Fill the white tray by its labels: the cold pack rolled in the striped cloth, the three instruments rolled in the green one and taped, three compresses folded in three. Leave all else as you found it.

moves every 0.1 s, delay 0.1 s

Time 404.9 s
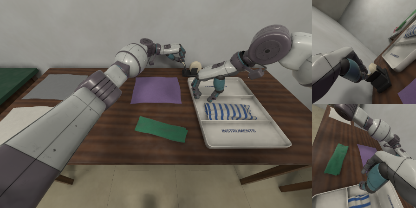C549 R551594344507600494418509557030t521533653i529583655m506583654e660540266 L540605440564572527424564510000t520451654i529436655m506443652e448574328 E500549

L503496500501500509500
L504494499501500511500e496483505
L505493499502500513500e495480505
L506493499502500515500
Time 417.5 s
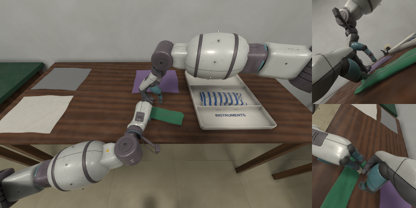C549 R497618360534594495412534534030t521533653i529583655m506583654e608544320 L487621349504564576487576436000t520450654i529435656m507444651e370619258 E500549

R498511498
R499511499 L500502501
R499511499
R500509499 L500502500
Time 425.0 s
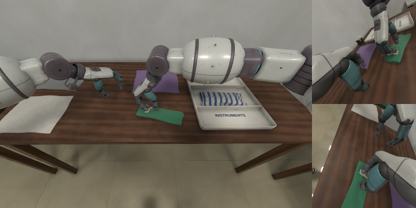C549 R491619349531594485413535536030t521533653i530583655m506583654e606547320 L442609368516598514426521436060t521482653i530402654m505402655e337551262 E500549

R500508499
R500507500e500501500
R501507500i500501500e500500500
R501505500
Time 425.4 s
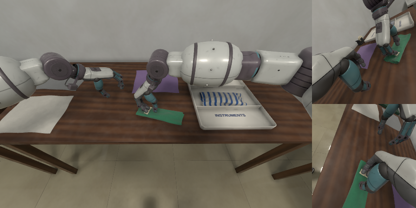C549 R491622349531594486413534536029t521533653i530582654m506583654e606549320 L442609368516598514426521436060t521482653i530402654m505402655e337551262 E500549

R501505499500500500500
Ri500503500
Ri500505501
hold
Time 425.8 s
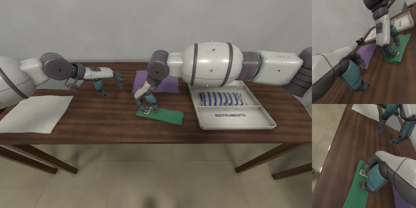C549 R491623349531594486413534536028t521533653i530580654m506582654e607549320 L442609368516598514426521436060t521482653i530402654m505402655e337551262 E500549

R501502500i500506502m500502501
R501497500
R501491500t500498500i500508501m500503500
R500485500500502500500i500506501m500502500
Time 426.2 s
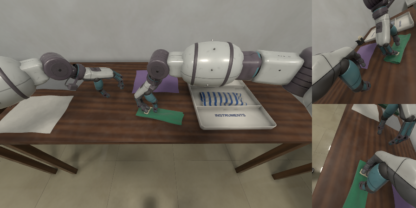C549 R491622349531594486413534536030t521533653i530583655m506584655e607548320 L442609368516598514426521436060t521482653i530402654m505402655e337551262 E500549

R500483500501505501500i500502500
R502485500502509502500t500497500m500503500 L500500500
R504488499502512502500i500498499m500501500
R505490499503513503500t500495501i500502500m500504500e511493494
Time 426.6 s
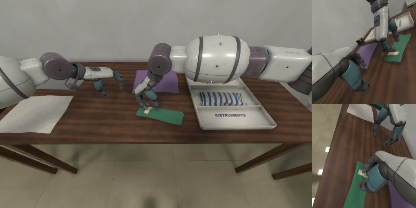C549 R492616349528595485415532542036t521531653i530588655m506586655e609546319 L442609368516598514426521436060t521482653i530402654m505402655e337551262 E500549

R505492499503513503500t500498501i500500499m500501500
R506494499503513503500t500496500i500504500m500504500
R506495499502514503500t501500500i500501500m500501500
R507496499503514503500t501496500i500504500m500504500
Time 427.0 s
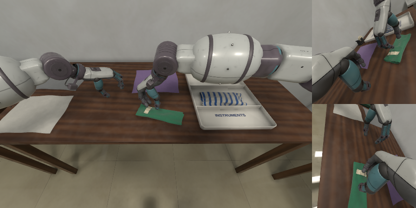C549 R494612348520597484425526561043t521527653i530589655m506590655e614544317 L442609368516598514426521436060t521482653i530402654m505402655e337551262 E500549

R506496499503514503500t500499500i500501500m500501500
R506497499503513502500t500496500i500504500m500504500
R505497500503513502500t500499500i500501500m500500499e506497496
R505497500503514502500t500496500i500504500m500503500
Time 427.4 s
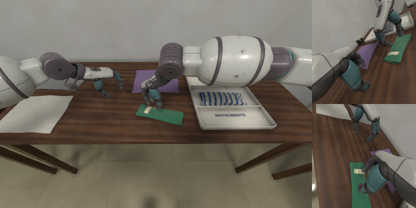C549 R496611348514598485437520575048t521524653i530593655m506593655e618545314 L442609368516598514426521436060t521482653i530402654m505402655e337551262 E500549

R505496500503514502500t500499500i500501500m500501500
R506498499503514501500t500496500i500504500m500504500
R506498499504513501500t500499500i500501500m500501500
R505498499504513501500t500496500i500503500m500504500
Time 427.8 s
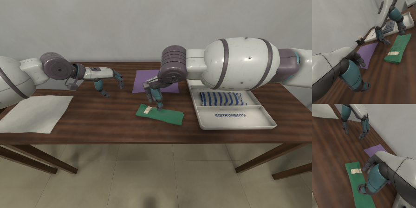C549 R498610348508599487454515587054t521521653i530596655m506595654e620544312 L442609368516598514426521436060t521482653i530402654m505402655e337551262 E500549

R505497499503514501500t500499500i500501500m500501500
R504498499503514501500t500496500i500504500m500504500
R504499499503514501500t500499500i500501500m500501500e497498502
R504500499503513501500t500496500i500504500m500504500e496499503 Le501496500
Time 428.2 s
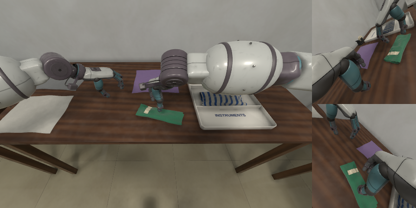C549 R500609348503600491472510595059t521518653i530598655m506598654e621546312 L442609368516598514426521436060t521482653i530402654m505402655e337551262 E500549

R503499500503513500500t500499500i500501500m500501500
R502499500503514500500t500495500i500504500m500504500
R501500499503514500500t500499500i500501500m500501500
R501501499503514500500t500496500i500504500m500504500
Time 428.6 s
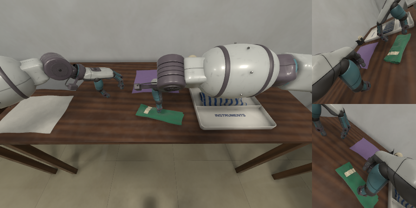C549 R501608348501600495491506599065t521515654i530601655m506601654e619546313 L442609368516598514426521436060t521482653i530402654m505402655e337550262 E500549

R501502499502514500500t501499500i500501500m500501500
R501503500502514499500t501495500i500504500m500504500e486502509
R501504500502514499500t500498500i500501500m500501500
R500504500502513499500t500495500i500504500m500504500
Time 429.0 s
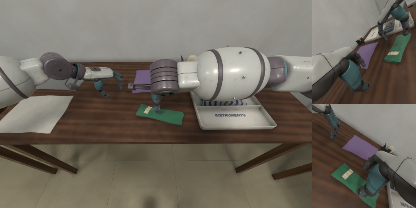C549 R501609348500600498511502599072t521512654i530604655m505604654e615548316 L442609368516598514426521436060t521482653i530402654m505402655e337550262 E500549

R500504500502512499500t500499500i500501500m500501500
R500503500501509499500t500496500i500505500m500505500
R500503500501506500500t500493500i500507500m500507500
R500501500500503500500t500490500i500510500m500510500
